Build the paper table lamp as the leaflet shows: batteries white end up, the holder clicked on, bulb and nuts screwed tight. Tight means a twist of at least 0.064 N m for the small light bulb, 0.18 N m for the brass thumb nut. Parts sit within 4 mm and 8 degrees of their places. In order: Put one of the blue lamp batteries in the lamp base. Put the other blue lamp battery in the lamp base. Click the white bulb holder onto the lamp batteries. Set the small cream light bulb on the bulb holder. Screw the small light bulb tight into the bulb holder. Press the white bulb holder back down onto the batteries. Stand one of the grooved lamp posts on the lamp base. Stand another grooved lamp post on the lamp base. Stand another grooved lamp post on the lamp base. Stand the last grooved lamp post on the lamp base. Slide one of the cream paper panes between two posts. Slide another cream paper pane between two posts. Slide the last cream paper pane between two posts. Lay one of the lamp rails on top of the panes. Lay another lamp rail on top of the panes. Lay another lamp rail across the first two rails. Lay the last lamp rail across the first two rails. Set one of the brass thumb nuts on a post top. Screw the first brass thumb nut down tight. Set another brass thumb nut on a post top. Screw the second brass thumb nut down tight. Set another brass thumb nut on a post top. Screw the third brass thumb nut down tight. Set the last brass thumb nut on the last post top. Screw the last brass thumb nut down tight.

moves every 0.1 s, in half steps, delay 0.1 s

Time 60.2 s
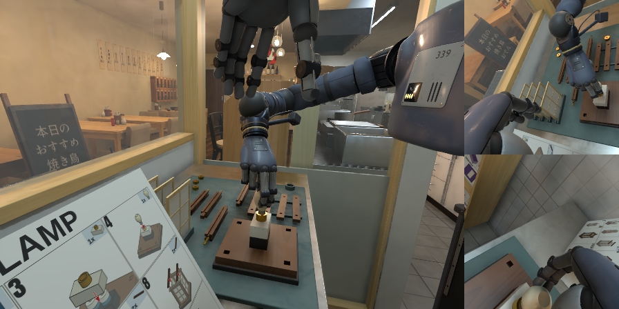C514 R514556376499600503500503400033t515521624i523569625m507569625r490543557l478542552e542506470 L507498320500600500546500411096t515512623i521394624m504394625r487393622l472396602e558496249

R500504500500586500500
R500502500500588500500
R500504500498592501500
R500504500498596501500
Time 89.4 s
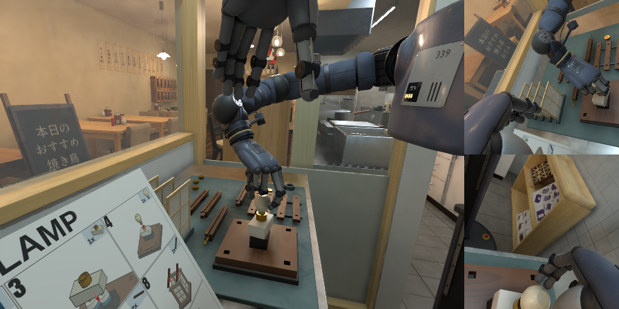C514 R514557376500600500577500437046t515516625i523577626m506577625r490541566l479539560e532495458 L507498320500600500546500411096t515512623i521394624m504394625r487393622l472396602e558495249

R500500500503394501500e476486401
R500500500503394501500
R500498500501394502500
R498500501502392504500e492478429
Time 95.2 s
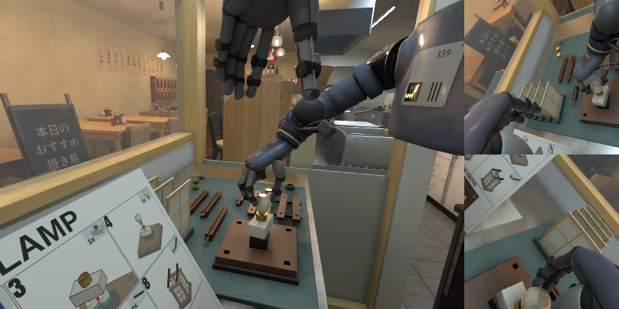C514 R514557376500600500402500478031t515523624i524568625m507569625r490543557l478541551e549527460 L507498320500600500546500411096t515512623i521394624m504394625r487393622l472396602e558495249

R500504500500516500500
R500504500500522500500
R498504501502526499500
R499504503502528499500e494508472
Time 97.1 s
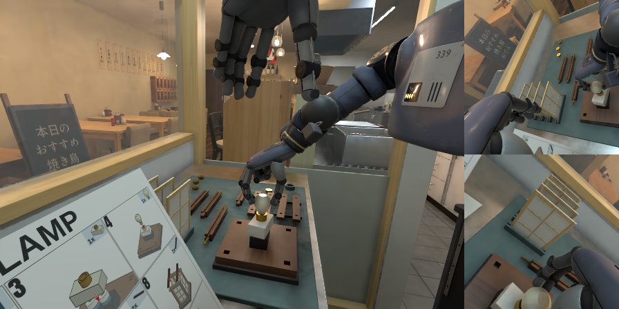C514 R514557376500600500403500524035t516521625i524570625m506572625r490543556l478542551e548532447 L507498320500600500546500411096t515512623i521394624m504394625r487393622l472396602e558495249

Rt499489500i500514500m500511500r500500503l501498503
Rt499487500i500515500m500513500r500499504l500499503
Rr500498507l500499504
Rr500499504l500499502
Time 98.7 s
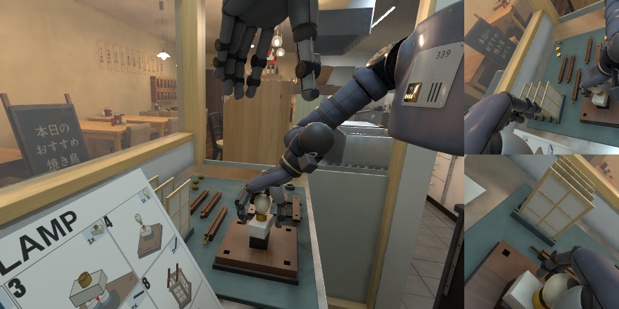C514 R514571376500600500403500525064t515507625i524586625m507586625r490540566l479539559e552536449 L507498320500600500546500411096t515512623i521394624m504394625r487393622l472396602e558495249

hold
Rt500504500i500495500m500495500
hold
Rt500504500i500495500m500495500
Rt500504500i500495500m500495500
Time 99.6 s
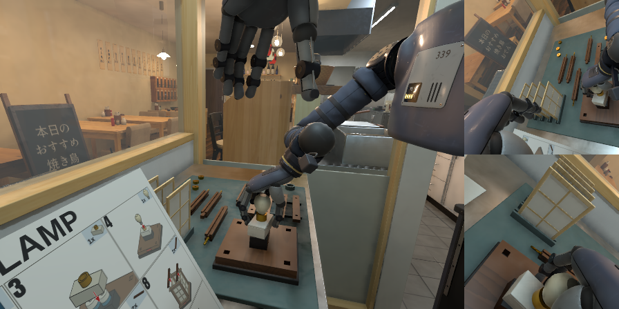C514 R514571376500600500403500525046t515515625i524576625m506576625r490540566l479539559e552536449 L507498320500600500546500411096t515512623i521394624m504394625r487393622l472396602e558495249

Rt500504500i500498500m500495500
Rt500505500i500501500m500495500
Rt499505500i500501500m500495500
Rt500504499i500497499m500498499
Rt501515497i499491499m499493497r500500498l500501498
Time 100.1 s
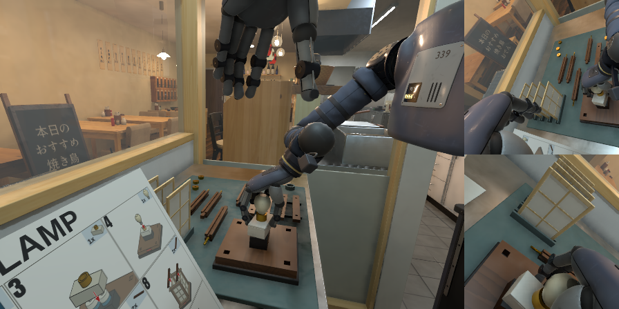C514 R514571376500600500403500525038t515520625i524575625m507571626r490540566l479539559e552536449 L507498320500600500546500411096t515512623i521394624m504394625r487393622l472396602e558495249

Rt501520495i499489498m499489496r500500497l501500497
R502496499r500500497l501500497
R502490499t501520495i499489498m500489497r500500497l501500497
R500486500t501521495i499488498m500488496r500500497
R500480500t501524493i499487497m500487495r500500497l500500498
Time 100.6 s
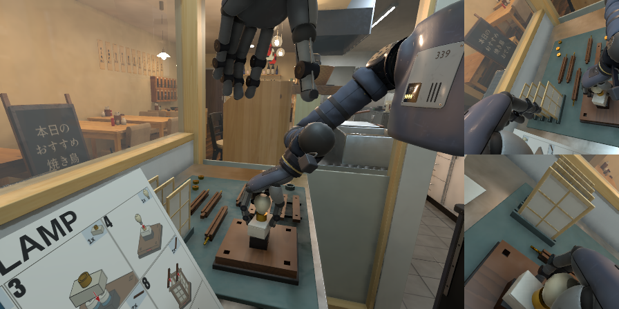C514 R514571376500600500403500525036t516521624i524573625m506570625r490540562l479539556e552536449 L507498320500600500546500411096t515512623i521394624m504394625r487393622l472396602e558495249

R502486499t501522495i499489498m500488496r500500497l500500498
Rt501520495i499490498m499489496l500500498
Rt502520495r500501497l500501498
hold
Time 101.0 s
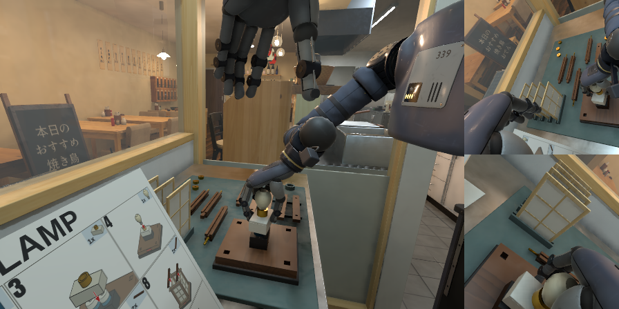C514 R514568376500600500403500525035t515521624i524572625m507570625r490540559l479539553e551535448 L507498320500600500546500411096t515512623i521394624m504394625r487393622l472396602e558495249

hold
R501498502500484500500r499501499l500501499
R501498502500472500500
R501508502500480500500
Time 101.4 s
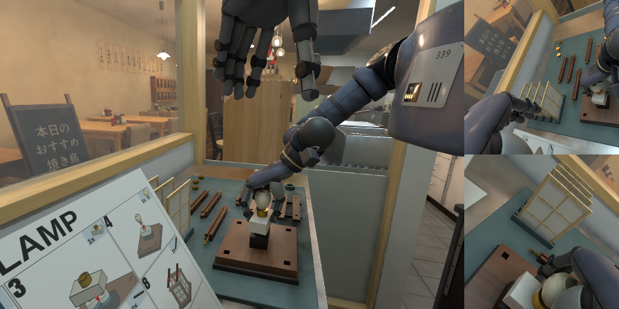C514 R514568376500600500402500520035t515521624i524572625m506570625r490541557l479541552e551535450 L507498320500600500546500411096t515512623i521394624m504394625r487393622l472396602e558495249

R500518500500492500500r500502499l500501499e500496511
R500518500
R500512500
R503510501m500490497
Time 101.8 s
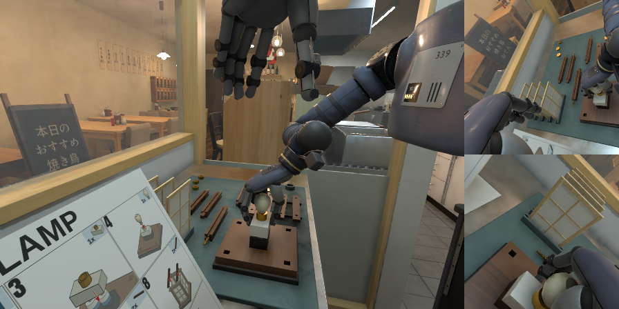C514 R514570376500600501401500510035t515521624i524572625m506570625r490543556l478542551e551534453 L507498320500600500546500411096t515512623i521394624m504394625r487393622l472396602e558495249

R503512501t502523494i498489498m500489496
Rt503526493i498487497m500487496
Rt503529492i498486497m500486495
R503506501
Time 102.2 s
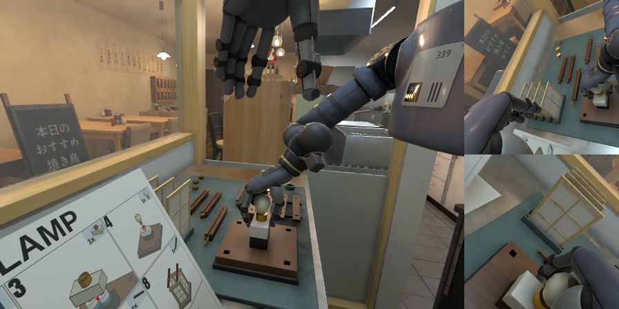C514 R514571376499600500401499510035t515521624i524572625m506570625r490543556l478542550e552534453 L508498320500600500546500411096t515512623i521394624m504394625r487393622l472396602e558495249

R503500501
R502496499
R502496499
Rt501521495i499489498m499489497
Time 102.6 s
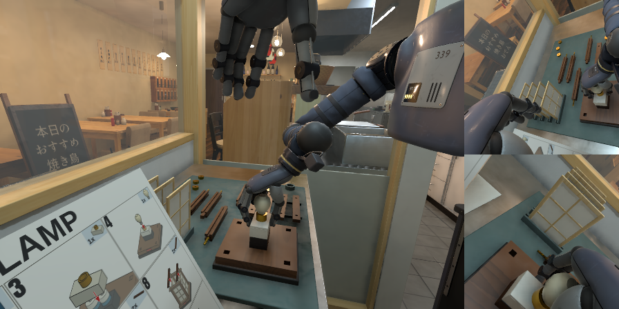C514 R514571376500600500401500510035t516521624i524573625m507570625r490543556l478542550e552534453 L507498320500600500546500411096t515512623i521394624m504394625r487393622l472396602e558495249

R502496499t502522494m499488496
Rt502525493i498487497m499486495
R500496500t502528491i498485496m499485494
Rt501521495i499489498m499488496
Rt500507499i500496500m500496499
Rt500499500i500501500m500501500
Rt500498500i500502500m500502500
Rt500497500i500503500m500503500
Rt500496500i500504500m500504500
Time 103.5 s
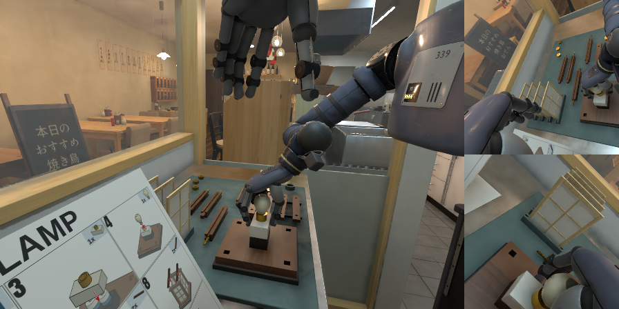C514 R514570376500600500401500510039t516519625i524575626m506572626r490543556l478542550e552534453 L507498320500600500546500411096t515512623i521394624m504394625r487393622l472396602e558495249

Rt500490500i500511500m500512500r500498504l500498504
Rt500489500m500513500r500499503l500499503
Rt499492499m500509499r500498507l501498505
Rr500500505l501499502
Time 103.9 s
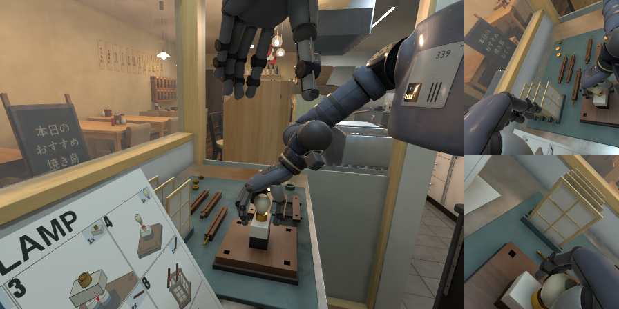C514 R514570376500600500401500511058t516510625i524584626m506583626r490542558l478541553e552534453 L507498320500600500546500411096t515512623i521394624m504394625r487393622l472396602e558495249

Rt500499500r500499505l500500502
Rr500500504l500500502
R500494500
R501470502500506500500t500501500
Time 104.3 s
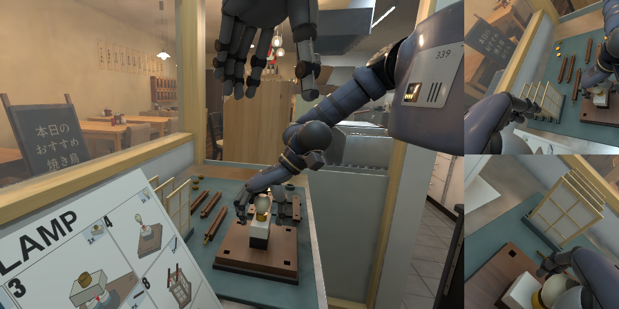C514 R514570376500600500401500511065t515507624i524586626m506586625r490540565l478540556e551534453 L507498320500600500546500411096t515512623i521394624m504394625r487393622l472396602e558495249

R500440500500512500500l500500502
R500414500500516500500e470478472
R496404506500518500500l501500501e454454481
R480428538494512501500l501500501e472452530
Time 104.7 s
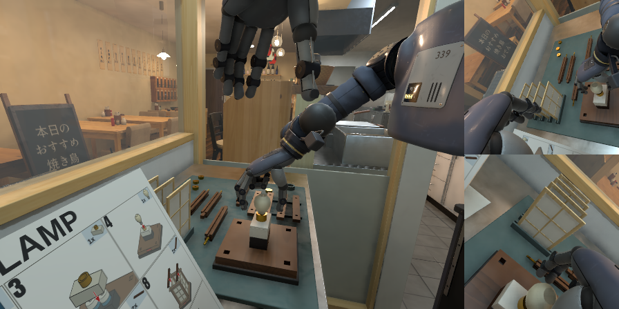C514 R514558376500600500402500518064t515507624i524586626m506586625r490541566l478540559e548531449 L507498320500600500546500411096t515512623i521394624m504394625r487393622l472396602e558495249

R460462573486506502500e510470581
R448486595482504504500e536482606
R446498601480500504500
R445506599480500504500
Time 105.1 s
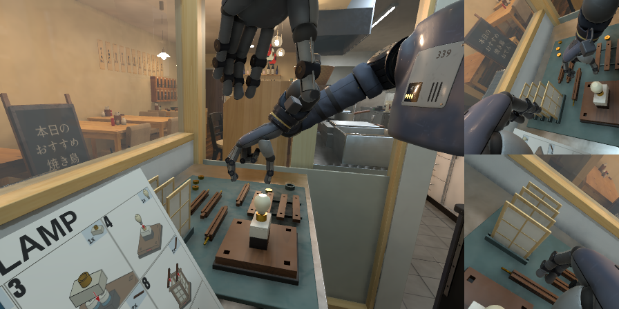C514 R506548389498600491403500525064t515508624i524586626m506586625r490541566l479539560e548524463 L507498320500600500546500411096t515512623i521394624m504394625r487393622l472396602e558495249

R446510594481500506500
R448520593483500506500
R448530593483500506500e563478568
R448540591481500506500
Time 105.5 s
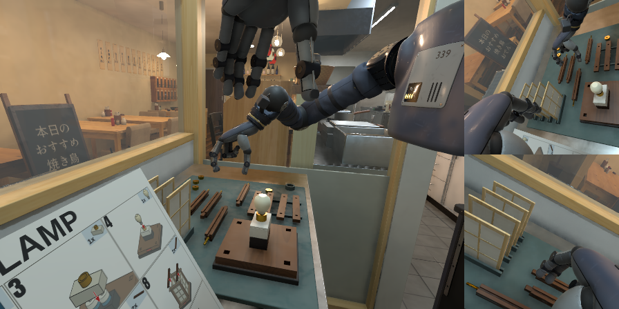C514 R494550410495597477403501524064t515508624i524586626m506586625r490541566l479539560e562521483 L507498320500600500546500411096t515512623i521394624m504394625r487393622l472396602e558495249

R449548588483500505500
R452554585483500505500
R453558582483500505500
R455562581485500505500
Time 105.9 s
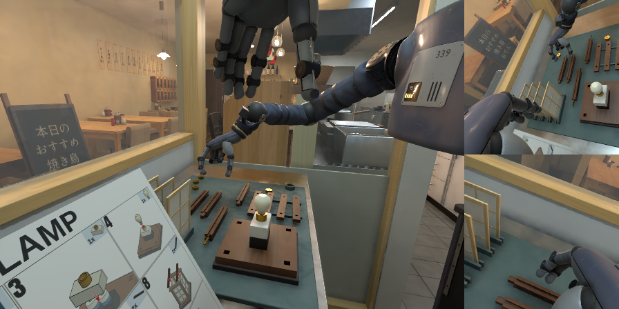C514 R483560429491593464403500524064t515508624i524586626m506586625r490541566l479539560e573517493 L507498320500600500546500411096t515512623i521394624m504394625r487393622l472396602e558495249

R455562577485500505500
R463552565486502504500
R472538550490502502500
R485522526
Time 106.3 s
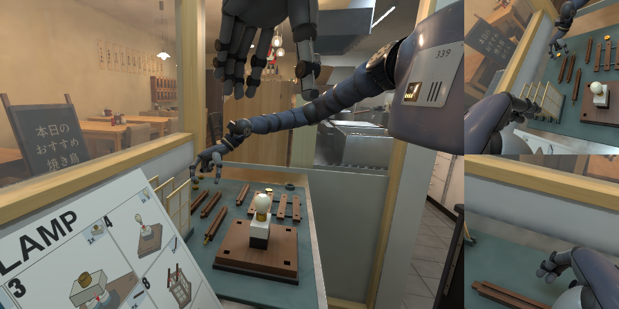C514 R473572445489588453403500524064t515508624i524586626m506586625r490541566l479539560e576518494 L507498320500600500546500411096t515512623i521394624m504394625r487393622l472396602e558495249

hold
hold
hold
R500500500
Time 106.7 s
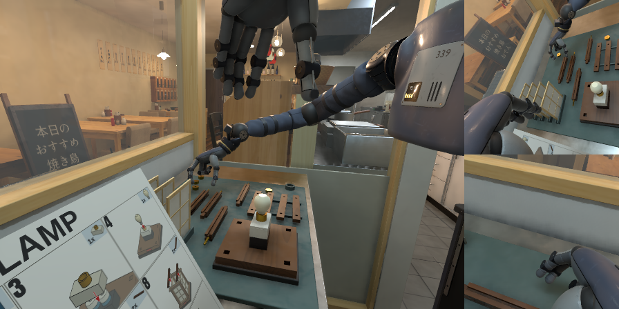C514 R472575449488587452403500524064t515508624i524586626m506586625r490541566l479539560e575518494 L507498320500600500546500411096t515512623i521394624m504394625r487393622l472396602e558495249

hold
Rt500508500i500493500m500492500
Rt500512500i500489500m500488500
Rt500512500i500489500m500488500
Rt500502500i499499500m500499500
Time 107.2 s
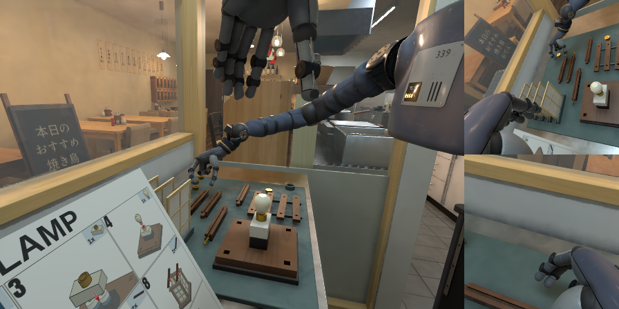C514 R472575449488587452403500524046t515516624i524578626m506577625r490541566l479539560e575518494 L507498320500600500546500411096t515512623i521394624m504394625r487393622l472396602e558495249

Rt500511498i499495499m500495499r500500498l500500499
Rt500503500i500496500m500497500r500499500l500499500
Rt500499500i500498500m500499500
Rt500508499i500494499m500496499r500500499l500500499
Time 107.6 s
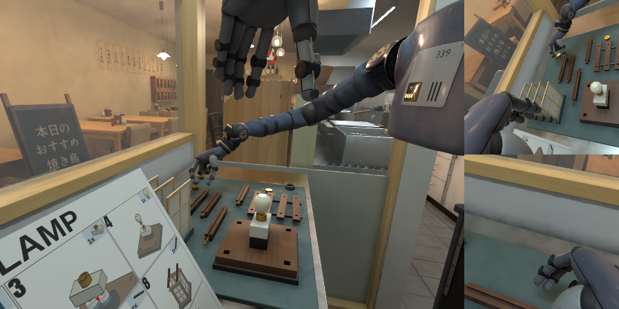C514 R471575449488587452403500524034t515523624i524572626m506572625r490540566l479539559e575518494 L507498320500600500546500411096t515512623i521394624m504394625r487393622l472396602e558495249

Rt500499500i500499500m500500501r500501500l501500500
Rt500507499i500496499m500497499r500500499l500500499
Rt500496501i500502501m500501501r500500501l500500501
hold
R500510500498500501500
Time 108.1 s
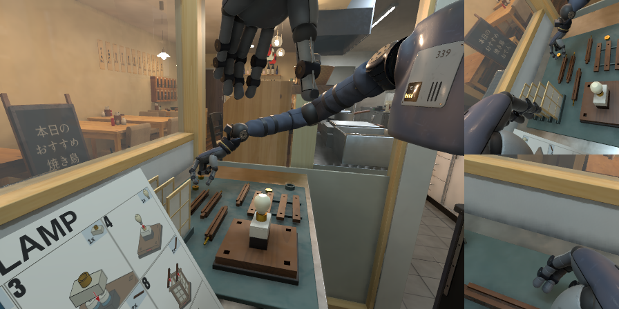C514 R472575449488587452403500524029t515526624i524569625m506570625r490540565l478539559e575518494 L507498320500600500546500411096t515512623i521394624m504394625r487393622l472396602e558495249

R502526499
R501538497
R499542498e494510492
R500540500
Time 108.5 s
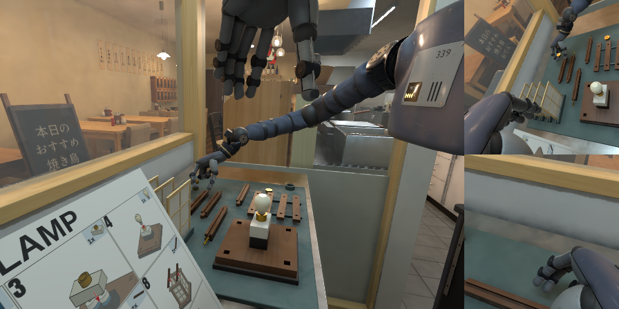C514 R472580448488586451403500524034t515523625i524572626m506572626r490540566l478539560e575520492 L507498320500600500546500411096t515512623i521394624m504394625r487393622l472396602e558495249

R500534500
R502526499
R501512502
Ri500500499
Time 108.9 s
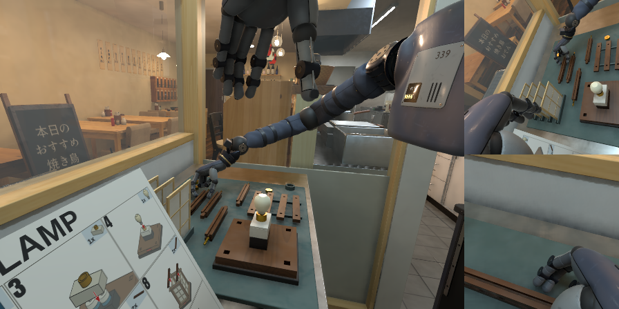C514 R471587448488586451403500524034t515523625i523572626m507571625r490540566l478539560e574522490 L507498320500600500546500411096t515512623i521394624m504394625r487393622l472396602e558495249

hold
hold
Rt500506500i500496500m500495500
hold
Ri500496500
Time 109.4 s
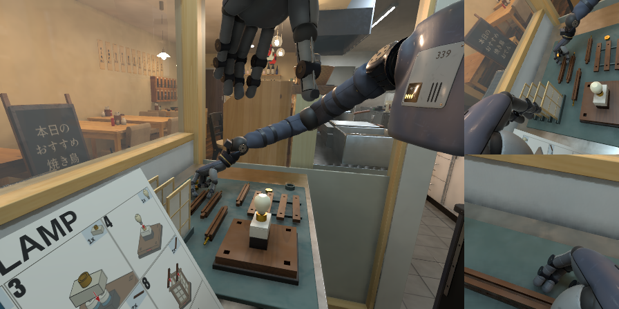C514 R471587448487586451403499524032t515524625i524571625m507570625r490540566l478539560e574522490 L507498320500600500546500411096t515512623i521394624m504394625r487393622l472396602e558495249

Rt500505500i500496500m499494500
Rt500505500i500496500
Ri500496501m499494500
Rt500505500i500496500m500493499
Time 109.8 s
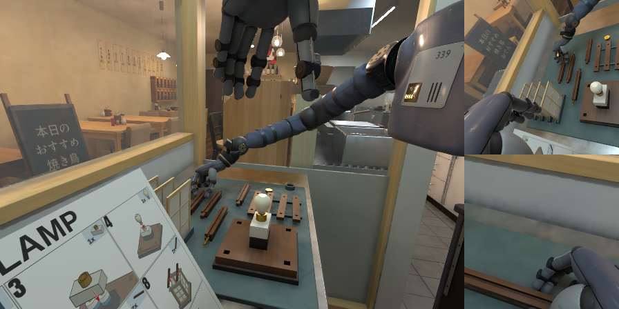C514 R471587448487586451403499524021t515531625i524565625m507568626r490540566l478539560e574522490 L507498320500600500546500411096t515512623i521394624m504394625r487393622l472396602e558495249

Rt500500499i500501500m500493499
Ri500501499m500493499
Rt500506498i500495499m499497499r500500499
Rt501515496i499491498m499494497r500500497l501500498
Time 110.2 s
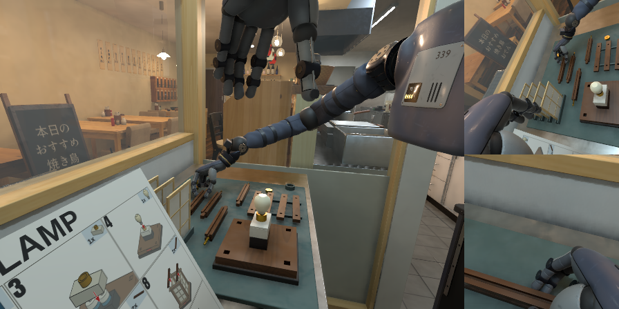C514 R471587448487586451403499524019t515531624i524565625m507564626r490540566l478539560e574522490 L507498320500600500546500411096t515512623i521394624m504394625r487393622l472396602e558495249

Rt502522493i498488497m499491495
R504498500t502521493m499490496r500500497l501501497
R504484500m499490496r500500497
R502468499t502517495i499490497m499492497r500500497l501500498
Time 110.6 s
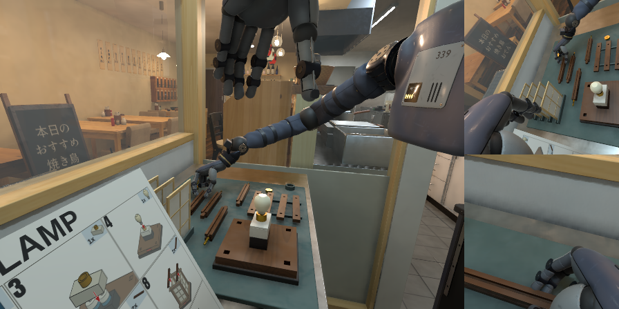C514 R471587448488586451403500524015t515533624i523563626m507563625r490540563l479539557e574522491 L507498320500600500546500411096t515512623i521394624m504394625r487393622l472396602e558495249

R500456500t501514496i499491498m500494498r500500497l500500498
R500462500r500500497l500500498
Ri499491497l500500498
Rr500501497l500501498
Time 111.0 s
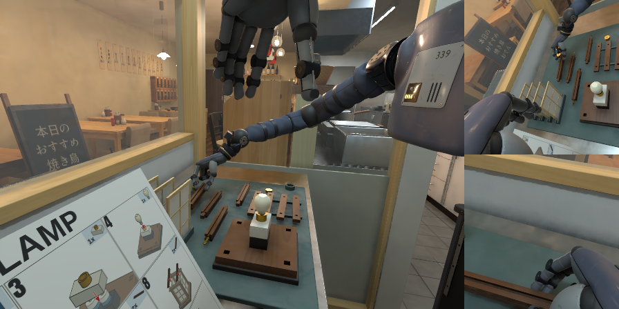C514 R472579448488586451403500524015t515533624i524563626m507563625r490540560l479540554e575519493 L507498320500600500546500411096t515512623i521394624m504394625r487393622l472396602e558495249

hold
R500498500
R503488488503496503500t502515495r500501499l500501498
R509472470513488510500
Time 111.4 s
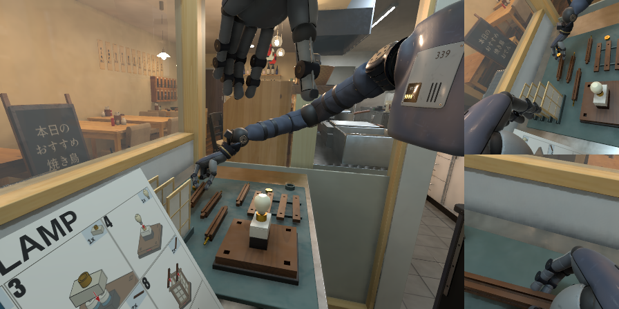C514 R472579448488586451403500524015t515533624i524562626m507563625r490541557l479541552e575519493 L507498320500600500546500411096t515512623i521394624m504394625r487393622l472396602e558495249

R515460454521480513500
R518454446524478514500r499501499
R516450443524478515500
R516450443523478516500
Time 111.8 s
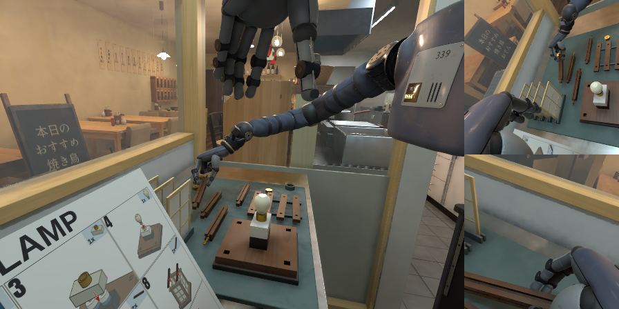C514 R474571440486591462401489511015t515533624i524562626m507563625r490542556l478542551e575518494 L507498320500600500546500411096t515512623i521394624m504394625r487393622l472396602e558495249

R516452443523476516500
R519452444524476515500
R519452444524478515500
R517452444524478515500
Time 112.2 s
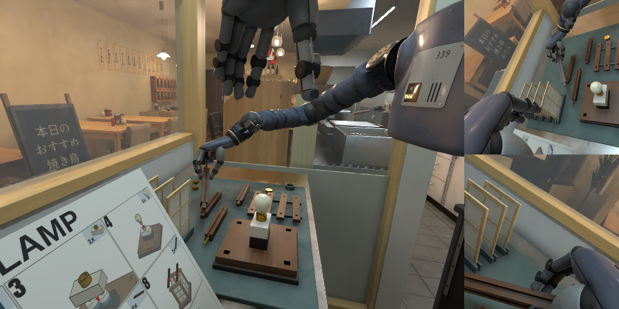C514 R478560428480595476403477490015t515533624i524562626m507563625r490542556l478542551e573518493 L507498320500600500546500411096t515512623i521394624m504394625r487393622l472396602e558495249

R517456444524478515500e474488492
R519460444524478515500t503515495r500501500e473490488
R519464444524476515500
R517468444524476514500
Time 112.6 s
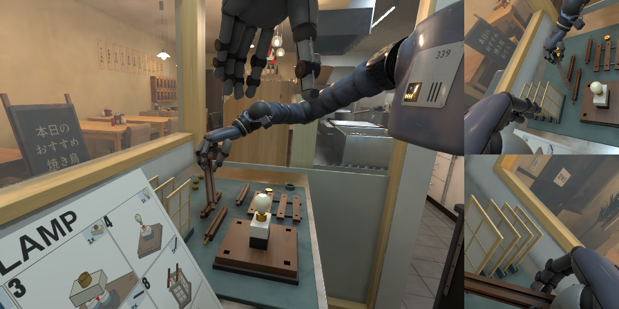C514 R481551416471595491410469469015t515533624i524562626m507563625r490543556l478542551e568516491 L507498320500600500546500411096t515512623i521394624m504394625r487393622l472396602e558495249

R517474444524478514500
R517478444523478516500
R519482445523476516500
R519484445524478515500
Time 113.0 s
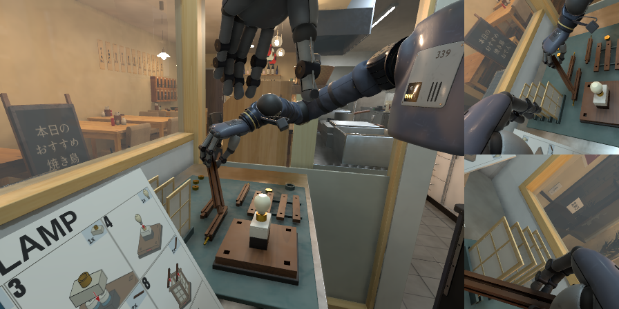C514 R485544404460592502421467448015t515533624i524563626m507563625r490543556l478542551e562516486 L507498320500600500546500411096t515512623i521394624m504394625r487393622l472396602e558495249

R519488445524478515500
R519492445524478515500
R519496445524478515500
R517498444524476515500e468496468
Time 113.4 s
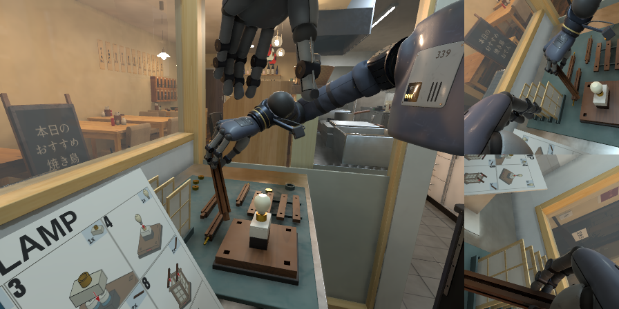C514 R488542392448585511436470430015t515533624i524563626m507563625r490543556l478542551e556517480 L507498320500600500546500411096t515512623i521394624m504394625r487393622l472396602e558495249

R518500446524476515500e468494468
R518502446524478515500e471498465
R519502445524478515500e472500462
R518502446524478515500e472498462
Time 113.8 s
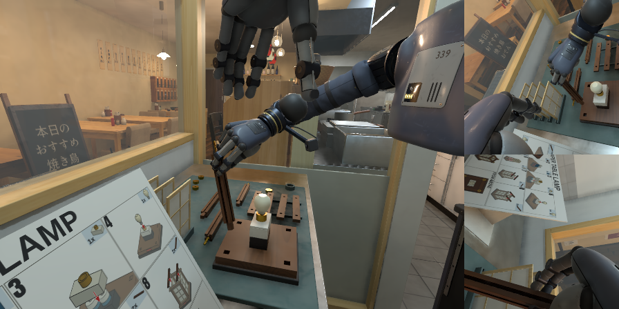C514 R492541380436575516453478415015t515533624i524563626m507563625r490543556l478542551e549517472 L507498320500600500546500411096t515512623i521394624m504394625r487393622l472396602e558495249

R518504448523476516500e474496461
R518506448523476516500e476494460
R515516456521480513500
R510534469515488509500t503514496i498490497
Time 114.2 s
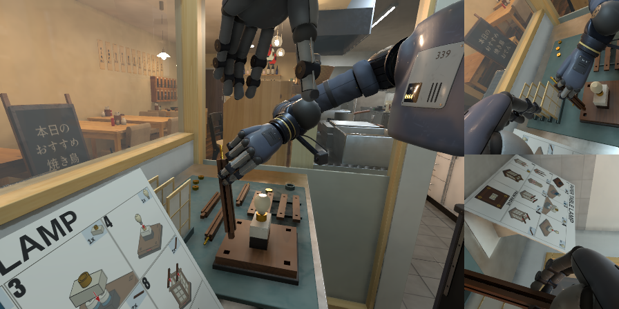C514 R495542368424563516471490405015t515533624i524563626m507563625r490543556l478542551e543516463 L507498320500600500546500411096t515512623i521394624m504394625r487393622l472396602e558495249

R508534483507492506500
R504518494
R501504502500500500500
hold
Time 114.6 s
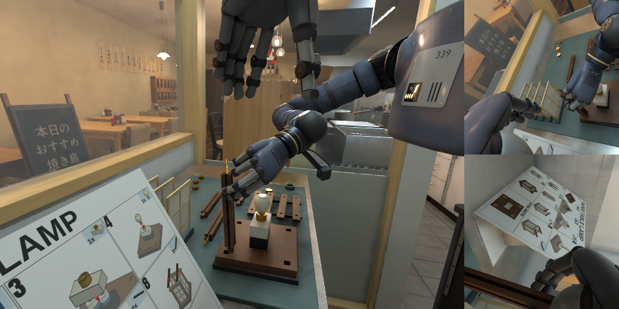C514 R497547364420558516478496403015t516532624i524563626m507563625r490543556l478542551e543518460 L507498320500600500546500411096t515512623i521394624m504394625r487393622l472396602e558495249

hold
R502500499506500508500
R502500499511498515500
R502500499509498509500
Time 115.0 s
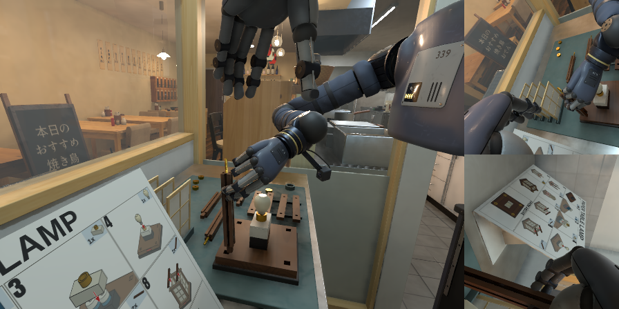C514 R497547364419556517478497403015t516532625i524562626m507563625r490543556l478542551e543519459 L507498320500600500546500411096t515512623i521394624m504394625r487393622l472396602e558495249

R500498500503500503500t501515496m499495499
hold
hold
R502506499
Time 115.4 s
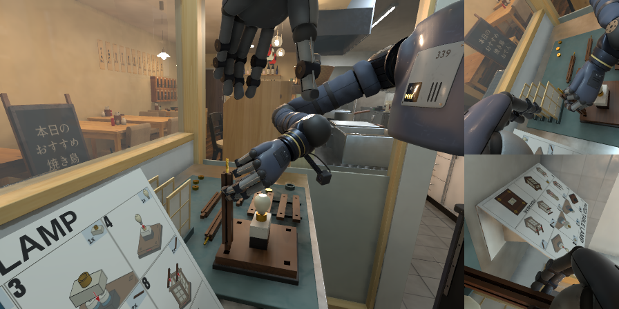C514 R497547364417552519478500402015t516533625i523563626m506563626r490543556l478542551e542519458 L507498320500600500546500411096t515512623i521394624m504394625r487393622l472396602e558495249

R502512499
R503512501
R501508502
R500508500
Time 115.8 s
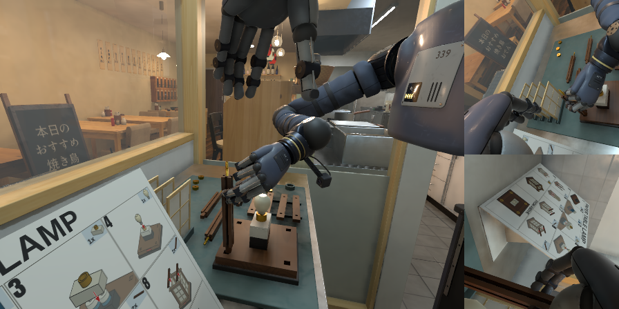C514 R497549364417552519478500402015t515533625i523563626m506563626r490543556l478542551e543520458 L507498320500600500546500411096t515512623i521394624m504394625r487393622l472396602e558495249

R500510500t502516495i499489496m500494497
R501510502t503518494m500493497
R499510503t504520493i498488496
Rt504521493i498488496m500492497
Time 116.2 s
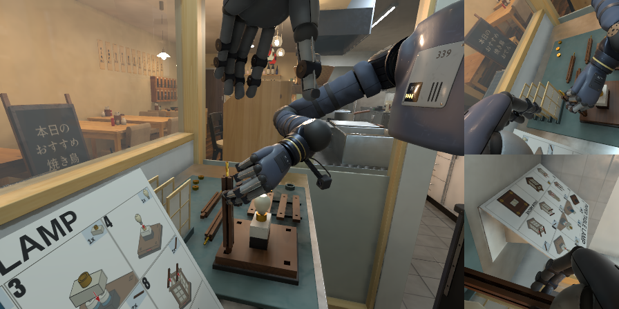C514 R497549363416551518478500402015t514533625i524562625m506563626r490543556l478542551e543520458 L508498320500600500546500411096t515512623i521394624m504394625r487393622l472396602e558495249

hold
R499506503t504520493
R499498503
R499488503
R501488502
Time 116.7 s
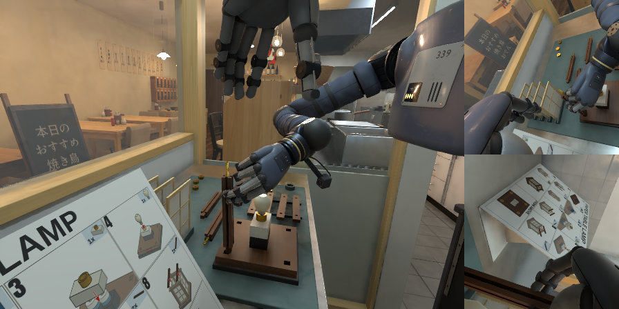C514 R497549364417552519478500402015t515533625i523562625m507563626r490543556l478542551e543520458 L507498320500600500546500411096t515512623i521394624m504394625r487393622l472396602e558495249

Rt503514495i499490497m499495498
hold
R500498500
hold
